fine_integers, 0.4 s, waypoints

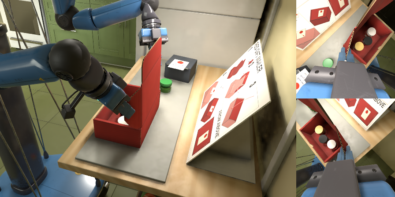R 494 -116 171, 28 52 -81, 88 -48 -1, 6. L 474 185 171, 35 -47 -81, -80 -60 0, 6. Base. Camera 703 -573 547, -26 79 -56, 94 35 4
49439,-11572,17144,-23375,-13792,-7566,635,47384,18521,17132,24560,-12311,7931,621,0,0,0

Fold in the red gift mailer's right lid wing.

47178,-9353,17116,-27495,-7236,-9091,137,45464,16098,17108,28286,-5447,9286,55,-17,35,5
